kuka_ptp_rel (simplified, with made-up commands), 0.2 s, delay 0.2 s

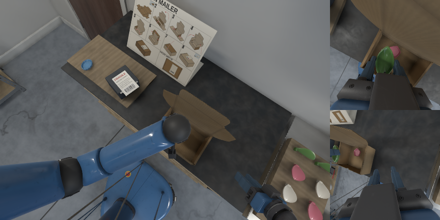R joints 26 -3 109 36 -97 -41, 457 -258 147, 35 47 -81, 43 -85 -30, 34. L joints -29 3 105 -12 -98 48, 456 60 124, 23 10 -97, 37 -93 -1, 51. Torso joints 845. Base. Camera 310 27 726, 28 16 -95, 62 -78 5

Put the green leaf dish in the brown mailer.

R: PTP_REL {A1 -0.01, A2 -0.07, A3 0.12, A4 0.00, A5 -0.01, A6 0.02}
L: PTP_REL {A1 -3.42, A2 2.40, A3 -5.76, A4 1.03, A5 4.12, A6 -2.64}
L: GRIP(40.9)
